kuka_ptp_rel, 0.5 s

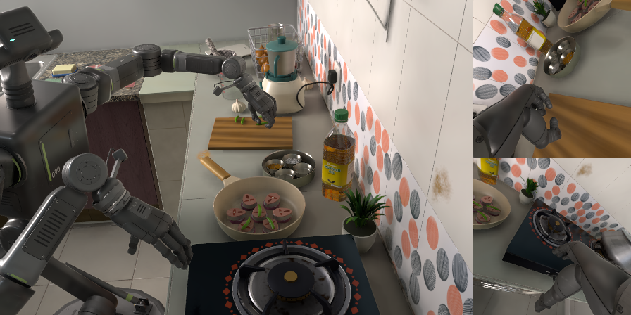R joints 70 59 -40 130 -117 101 -125, 434 -244 985, 0 0 -100, 100 0 0, 96, tips 15 -12 123, 21 106 124, 4 106 125, -13 107 122, -28 104 102. L joints 79 78 -76 83 99 -50 -41, 526 498 865, 12 19 -97, -80 60 2, 10, tips 17 -29 106, 18 -65 108, 6 -43 74, -10 -40 66, -22 -39 59. Torso joints 224. Base. Camera 763 -859 1631, -21 81 -54, 98 20 -7

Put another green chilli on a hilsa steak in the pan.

L: PTP_REL {A1 -6.34, A2 -2.49, A3 4.94, A4 -23.45, A5 20.39, A6 -9.82, A7 -41.18}
L: GRIP(10.0)
